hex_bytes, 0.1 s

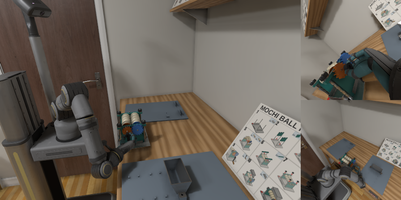R -133 468 730, -15 -2 99, 99 -1 15, 11, tips 10 28 104, 20 52 105, 3 51 104. Base. Camera 1391, -2 37 93, 100 5 0

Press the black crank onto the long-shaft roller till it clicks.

80B7FD81E800800800FF8800800800800800800800800800800800800
